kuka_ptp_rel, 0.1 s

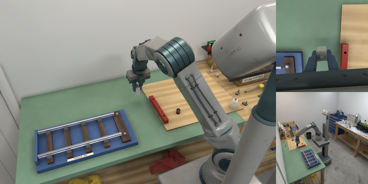R joints -42 34 -41 97 28 48 -10, 607 114 120, 17 1 -98, 2 -100 -1, 23. Torso joints 507. Camera -251 472 846, 72 -30 -63, -40 -92 -1

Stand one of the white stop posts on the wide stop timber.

PTP_REL {A1 -2.91, A2 -0.13, A3 -0.30, A4 0.44, A5 -0.64, A6 -0.25, A7 3.61}
GRIP(0.0)
